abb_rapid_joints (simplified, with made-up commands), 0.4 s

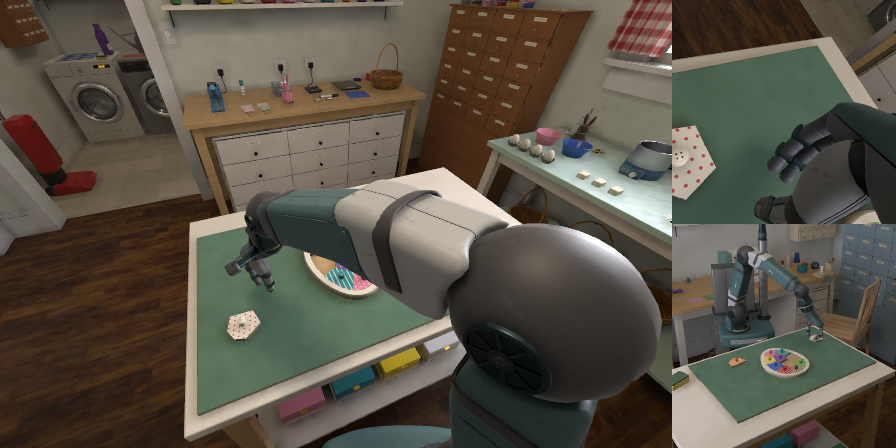R joints -43 7 110 39 0, 399 334 74, -17 -15 -97, 72 66 -22, 25, tips 15 27 125, 24 66 126, 7 67 126. Torso joints 474. Base. Camera 24 173 574, 75 0 -66, 0 -100 0
MoveAbsJ [-42.7,6.9,110.0,39.1,0.5], v10, fine, tool0;
g_MoveTo 24.6;
Set_thumb [15.3,26.9,124.8];
Set_index [24.1,66.4,125.7];
Set_middle [6.7,66.6,125.8];
Set_torso [473.6];
Set_base [0.0,0.0,0.0];

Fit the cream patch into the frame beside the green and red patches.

MoveAbsJ [-51.9,8.0,109.9,41.2,0.0], v200, fine, tool0;
g_MoveTo 24.5;
Set_thumb [15.4,27.0,124.8];
Set_index [24.1,67.1,125.7];
Set_middle [6.6,66.7,125.8];
Set_base [-0.1,0.0,0.0];
